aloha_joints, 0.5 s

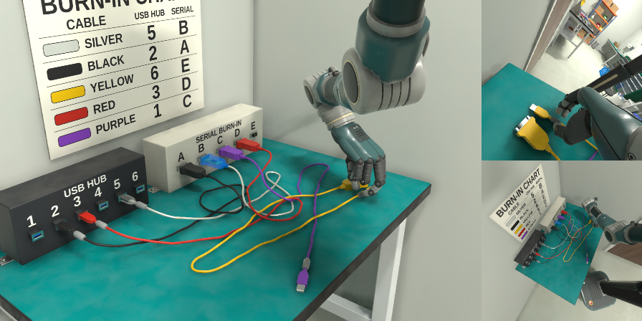R joints -7 26 84 50 -12 -106 144, -41 -570 26, 0 0 -100, -63 78 0, 16, tips 15 32 123, 24 63 125, 6 63 124, -10 40 65, -21 39 59. Torso joints 915. Base. Camera 260 335 486, -5 -92 -40, -100 5 0
[-0.123, 0.455, 1.474, 0.876, -0.209, -1.844, 2.508, 0.17, 0.015, 0.032, 0.123, 0.024, 0.063, 0.125, 0.006, 0.063, 0.124, -0.010, 0.040, 0.065, -0.021, 0.039, 0.059, 0.915, 0.000, 0.000, 0.000]

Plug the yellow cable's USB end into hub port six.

[-0.116, 0.474, 1.470, 0.805, -0.210, -1.793, 2.519, 0.20, 0.015, 0.030, 0.124, 0.023, 0.063, 0.126, 0.006, 0.063, 0.125, -0.010, 0.040, 0.065, -0.021, 0.039, 0.060, 0.915, 0.000, 0.000, 0.000]
